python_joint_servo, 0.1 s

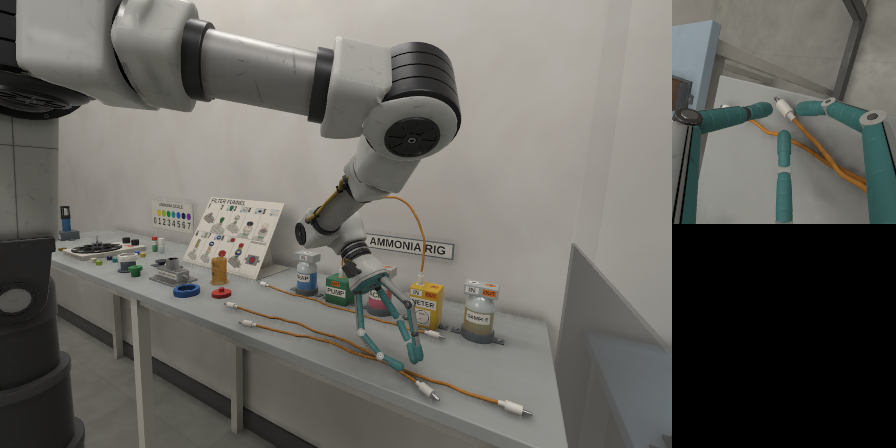R joints 85 49 -122 111 66 -103 -8, 450 -432 50, -16 -68 -71, 15 70 -70, 29, tips 0 -21 199, 18 11 200, -18 11 200. Torso joints 447. Base. Camera -37 -650 358, 77 62 -14, 63 -77 3
arm.servo_j([1.492, 0.856, -2.130, 1.944, 1.144, -1.796, -0.135])
arm.gripper.move(0.029)
arm.move_thumb(0.000, -0.021, 0.199)
arm.move_index(0.018, 0.011, 0.200)
arm.move_middle(-0.018, 0.011, 0.200)
torso.move(0.447)
base.move(0.000, 0.000, 0.000)

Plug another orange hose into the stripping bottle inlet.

arm.servo_j([1.488, 0.860, -2.130, 1.929, 1.138, -1.782, -0.140])
arm.move_thumb(0.000, -0.020, 0.199)
arm.move_middle(-0.018, 0.010, 0.200)
